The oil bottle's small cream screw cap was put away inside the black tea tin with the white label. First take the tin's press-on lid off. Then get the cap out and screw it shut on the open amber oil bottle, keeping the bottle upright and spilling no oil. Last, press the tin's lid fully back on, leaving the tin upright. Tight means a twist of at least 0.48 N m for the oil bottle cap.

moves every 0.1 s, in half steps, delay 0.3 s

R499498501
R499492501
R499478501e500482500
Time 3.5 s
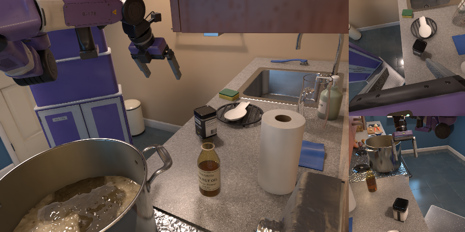C527 R486570458524586545589499454110e403508375

R497462500e500464500
R497450500e500454500
R497450500e500454500
R499452501e500456500
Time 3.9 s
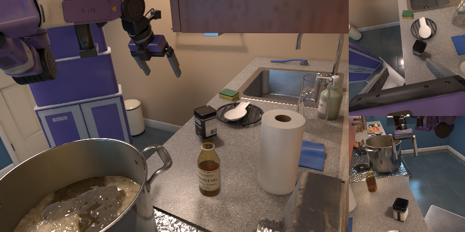C527 R486567458524586545589499454110e403506375

R499464501e501460499
R499482501
hold
hold
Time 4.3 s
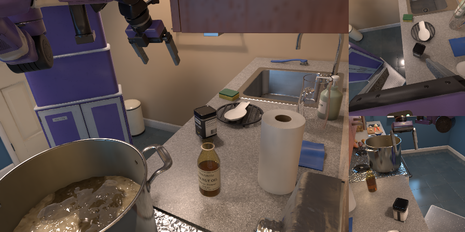C527 R486556458524586545589499454110e403496375

hold
hold
R500502503495488493500
R503508505491474484500
R506516508484454473500
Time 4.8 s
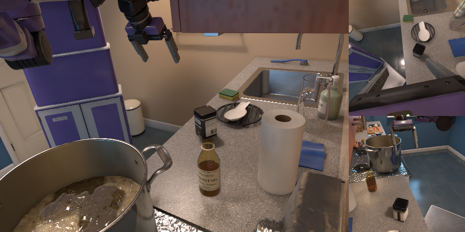C527 R486556458524586545589499454110e403493375

R509524508480438463500e520546486
R513530509473424455500e525552487
R516532512469416451500e528552490
R516534512467414449500e525550493
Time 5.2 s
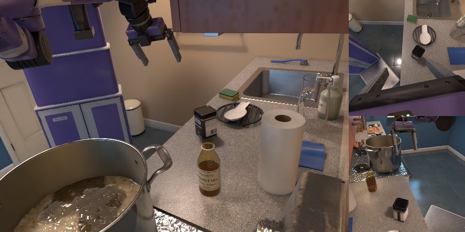C527 R487557459525586544594490467110e405498374

R515534511465414450500e524548494
R513534512463416451500e524544497
R515534513462416453500e523538499
R516534512461414451500e520532502
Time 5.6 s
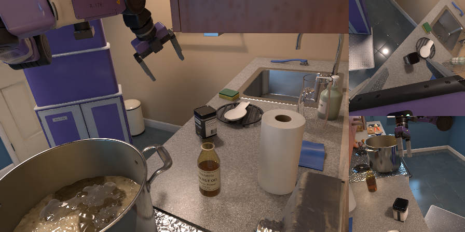C527 R491566461530586542581454537110e411509371

R515534511459414453500e517526502
R513534512458416454500e519522503
R513534512458416454500e519518506
R515534511456416456500e517516505
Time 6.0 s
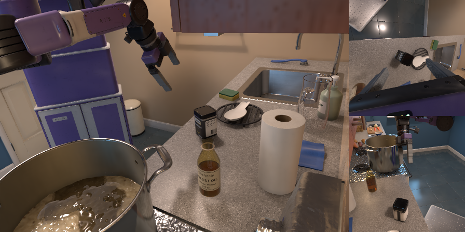C527 R495574464535585540519452586110e416518371

R515534511455416454500e517510508
R515532511454416456500e516504506
R513532512451416456500e519498509
R515534513450418457500e523490513
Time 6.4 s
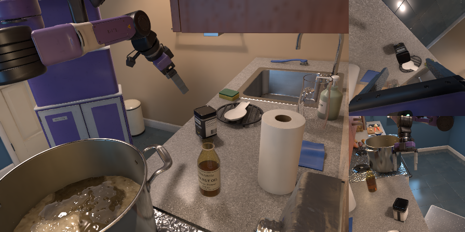C527 R498582466540584537449486585110e420523372

R515534511450418457500e521486513
R515532511448418459500e522478514
R515532511447418460500e528472523
R516534512447420460500e531472525
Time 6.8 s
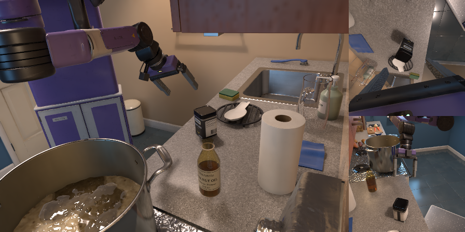C527 R502590469545582534412534534110e425522375

R515532511446420462500
R513532509443420462500
R515534511443420462500
R513532512441420464500
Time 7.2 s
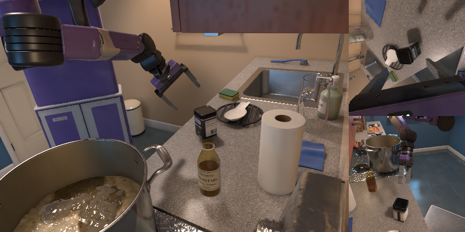C527 R505597471549581532424558471110e431517379

R513532512441424464500
R513530509444430466500e534492534
R512526508450438472500e530500530
R507518507462454479500e519510515
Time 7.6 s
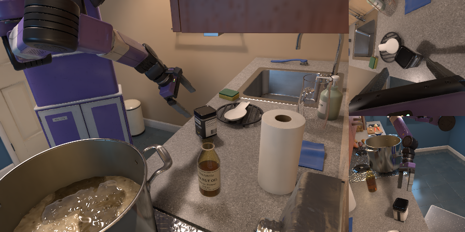C527 R509606473554579529486543411110e439511387

R503510505475470489500e510518504
R500504503488486495500
hold
hold
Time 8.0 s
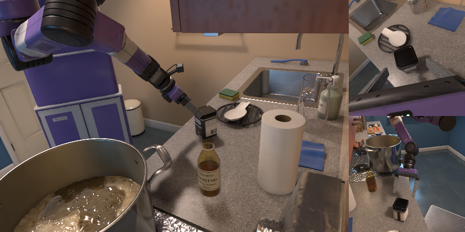C527 R512612475558577527536506407110e445510393

hold
hold
R497496500
R494494500
hold
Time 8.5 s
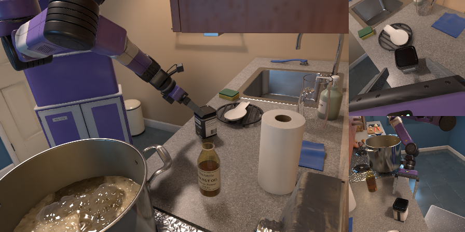C527 R512613476558577527541500409110e445512393

hold
hold
R504510504503500494490
R512522505504500490500
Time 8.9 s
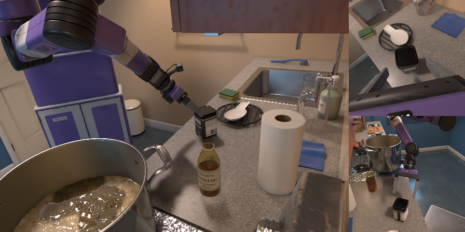C527 R512613475558577527541500409110e445512393

R517538508506500484500
R523546510509500478500
R525552511510500477500
R523550510510502477500
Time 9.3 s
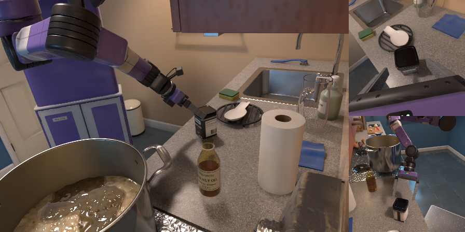C527 R514616476562573528541500409101e445518391

R517540508507502480500
R513528506506500484500
R506512503
hold
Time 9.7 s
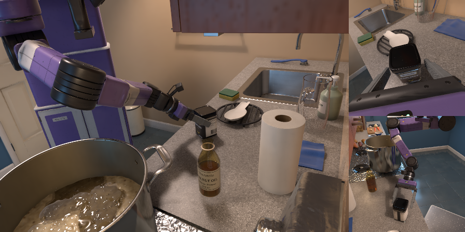C527 R519628479573561533541500409100e442545386

R499496501
R499498501500500500460
R499498501500500500460
R497498500500500500460
R497496500500500500460
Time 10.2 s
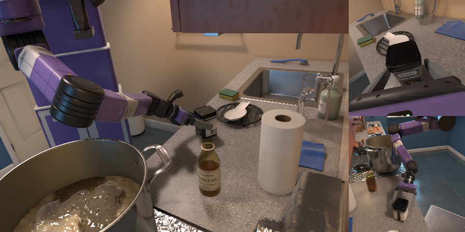C527 R521631479576556534541500409100e438555386

R497496500500500500490
R499496501500500500490
R499496501500500500490
hold
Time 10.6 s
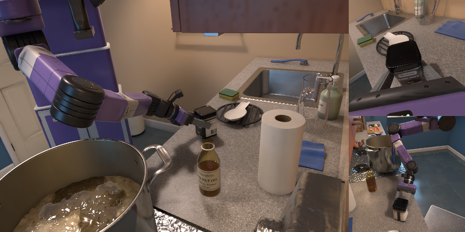C527 R521631479576556534541500409074e438555386

hold
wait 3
Re490516496
Re475538491
Re465552491
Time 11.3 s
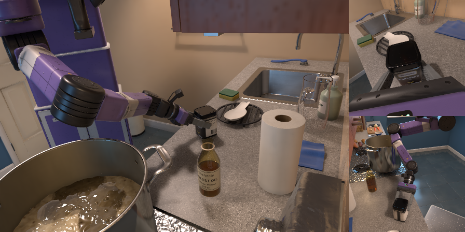C527 R521631479575556534541500409074e439555386

Re463558494
Re460560497
Re460562502
R499496501
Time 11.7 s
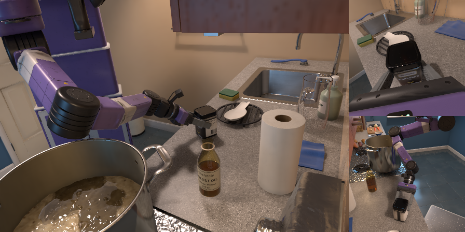C527 R521631479575556534541500409074e435562385

R497496500500500500500
hold
R499496501
hold
R497496500499500501500
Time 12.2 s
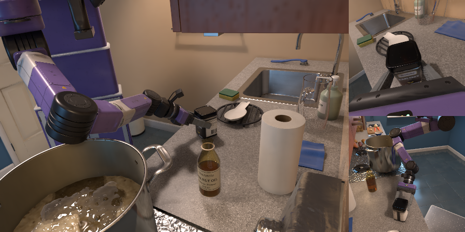C527 R521631479575557534541500409074e433565384

R497498500496500507500
R497498500494500513500
R497502500494500516500
R496504499492500517500
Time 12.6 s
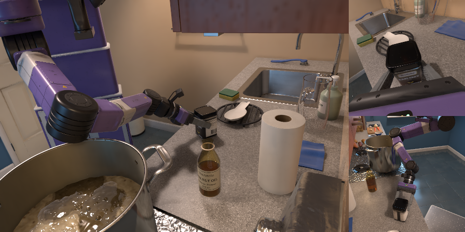C527 R521631479575557533541500409074e433564385

R493506499490500520500
R491508498490500523500
R493510499491500522500
R491510498491500522500
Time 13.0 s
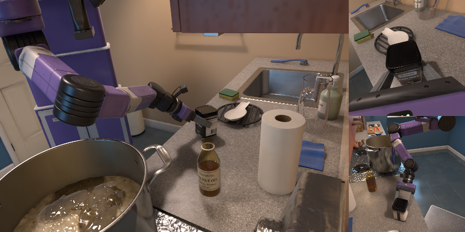C527 R522630479569566531541500409073e439555386

R491512498491500522500
R489512498491500519500
hold
R489514498495500512525
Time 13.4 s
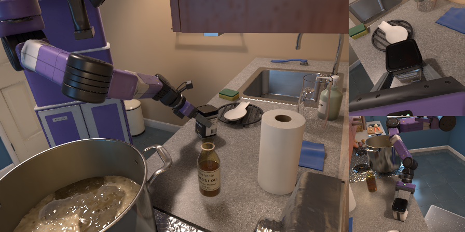C527 R522630479561574528542500409074e446543390

hold
hold
hold
hold
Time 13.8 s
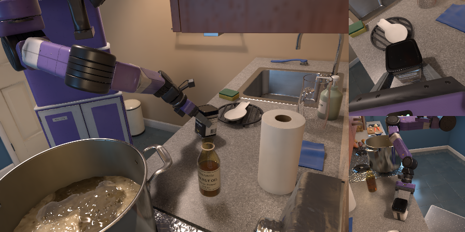C527 R521631479557578526541500409084e449539393

hold
R497484500497502503500
R499470501497506506500
R499454504498508509500
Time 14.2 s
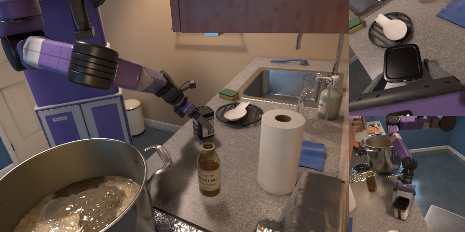C527 R521632479555580525541500409099e450537394

R499446504496508510500
R500450503496508507500
R500464503497506506500e505482510
R499480501e502500504
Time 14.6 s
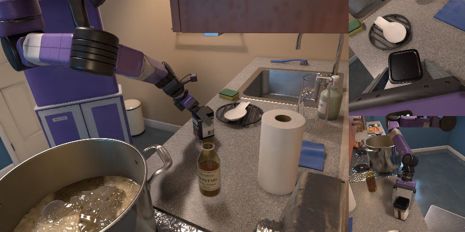C527 R521625479552583521537500407099e452530396

Re500504500
R497496500
hold
hold
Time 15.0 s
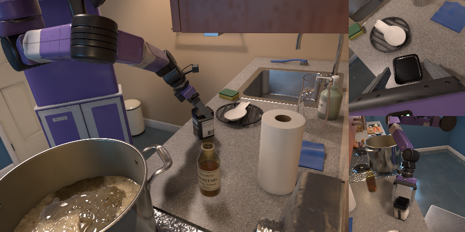C527 R521619479550585518534500406099e453524398

R499498501500500500460
R499498501500500500460
R497498500500500500460
hold
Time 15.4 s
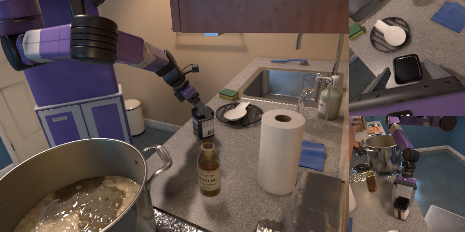C527 R521619480550585518534500406099e453524398

hold
hold
hold
R497496500500500500460
R497496500500500500490
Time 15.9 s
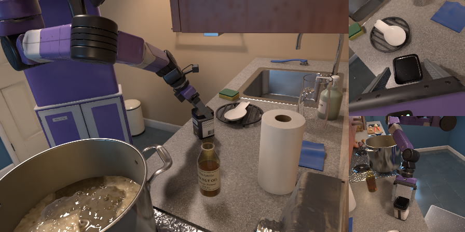C527 R521619480550585518534500406093e453524398

R499496501500500500490
R499492501500500500490
R497482500
R497474500
R497468500
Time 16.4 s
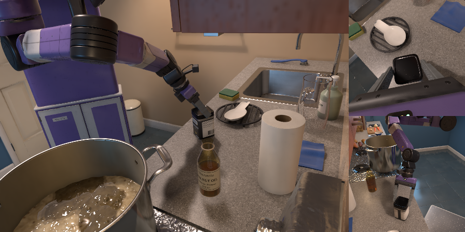C527 R521619480549585518534500406081e453524398

R499466501
R499468501
R497478500
hold
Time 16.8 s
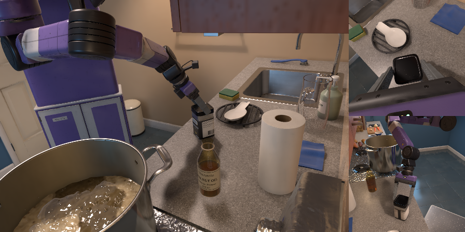C527 R521614480549585518534500406081e452521398

hold
hold
R509498487500504500500
R524498470500508500500
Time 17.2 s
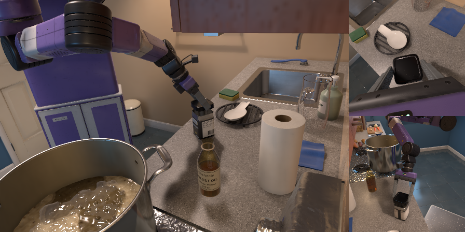C527 R521610480549585518534500406081e451517398

R542500447500512500500
R558502429499516499500
R568504418499518499500e495506493
R570504415500518500500e500504500
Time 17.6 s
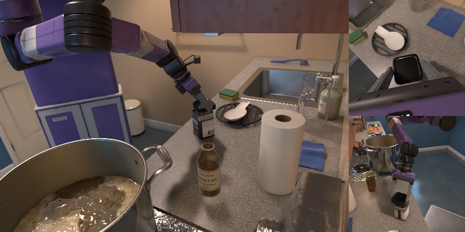C527 R523610478550585517532500405081e451518397

R569508414499518499500
R564518423500518497500
R542552447500514497500
R520586472e518560510
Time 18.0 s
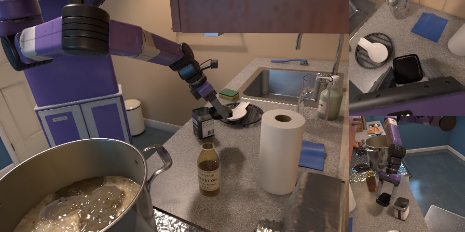C527 R539612460551585510519500402081e450519396

R505598491499502499500e515568511
R499594499
R496576502
R497550503
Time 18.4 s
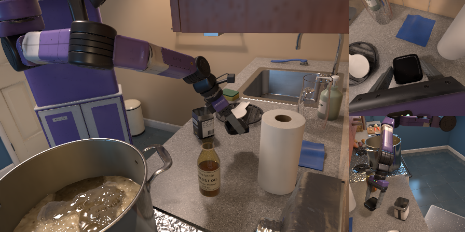C527 R549624447552585505510500400081e452528397

R497530503
R497520500
R496510502
R496502502500500500517
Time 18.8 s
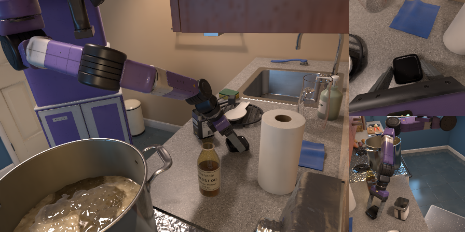C527 R549641447553585505509500400081e454541399

hold
hold
hold
hold
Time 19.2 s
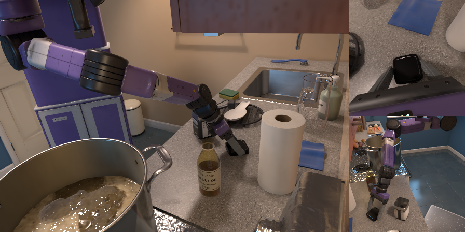C527 R549644447553585505510500400081e454544399

hold
R499496501
Re491524492
Re479550484
Re478556486
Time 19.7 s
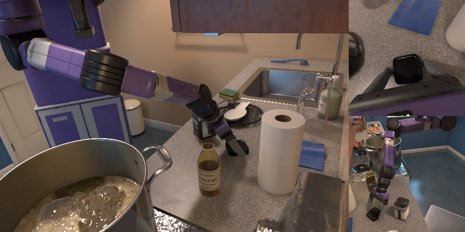C527 R549644447553585505510500400098e454544399

Re477554490
hold
R499496499
hold
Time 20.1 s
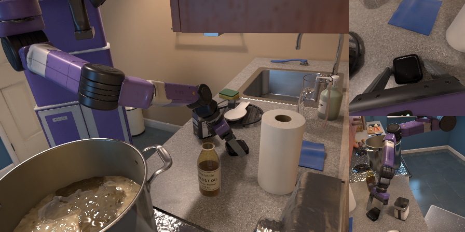C527 R549644447552585505510500400098e451552397

hold
R497482500
R497464500
R499436501
R499414501
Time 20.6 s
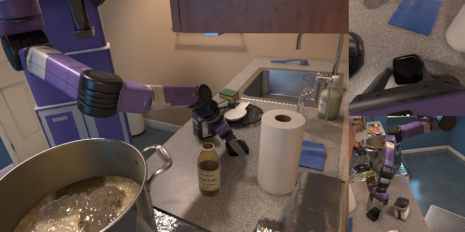C527 R549644447553585505510500400098e449556396

R495402503
R491400508500498503460
R477408522499496507460
R460424539496492510460
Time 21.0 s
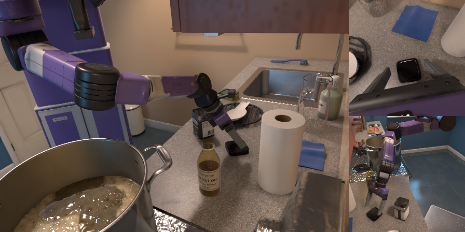C527 R549631447553585505509500400098e449548394

R439452556495488514460
R427480566497486519468e512466514
R423498574495484520500e520474523
R423504574495482520500e520486523
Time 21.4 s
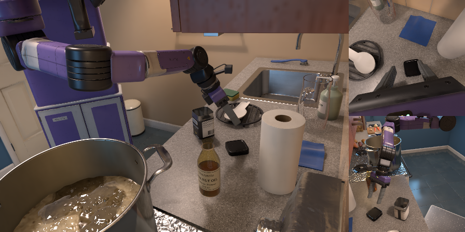C527 R544612452549587505513499401056e449536392

R423506571497484521500e520494523
R428504565498486520500e520510523
R446504551498488514500e518528516
R465502533500492508500e509526511
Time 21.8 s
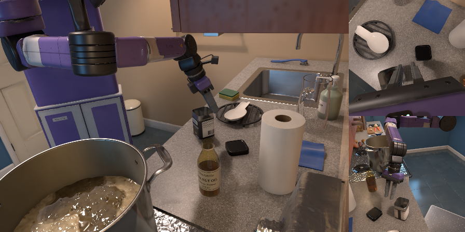C527 R528611467536593507525498403024e452530396

R482498514
hold
R497498500499500501500
hold
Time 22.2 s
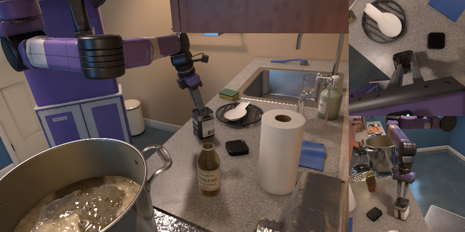C527 R517612477525596509533500406024e455534400

hold
R507508504497498506500
R516522506495498514500e520542529
R513544506495498514500
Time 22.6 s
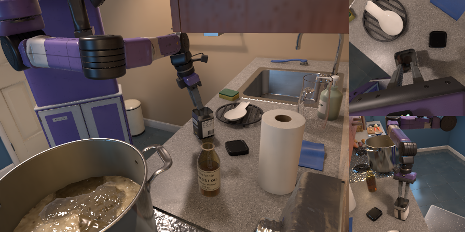C527 R516612478524597508533500406024e455534400

R507566504495500512500
R501576501497500506500
R496578499
R494568497
